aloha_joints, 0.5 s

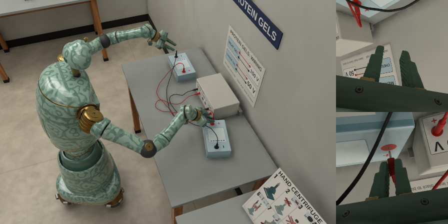R joints 76 47 -56 81 57 -68 59, 747 -369 103, 76 -9 -64, 12 99 0, 10. L joints 94 35 -63 71 87 -60 -8, 781 196 219, 73 -39 -57, 65 65 39, 27. Torso joints 204. Base. Camera 53 -1276 1495, 27 59 -76, 90 -43 -1
[1.636, 0.612, -1.094, 1.245, 1.511, -1.046, -0.141, 0.25, 1.320, 0.822, -0.969, 1.419, 0.994, -1.179, 1.034, 0.09, 0.204, 0.000, 0.000, 0.000]

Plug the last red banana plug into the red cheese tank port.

[1.636, 0.611, -1.094, 1.244, 1.511, -1.045, -0.142, 0.25, 1.310, 0.816, -0.969, 1.403, 0.991, -1.161, 1.027, 0.00, 0.204, 0.000, 0.000, 0.000]
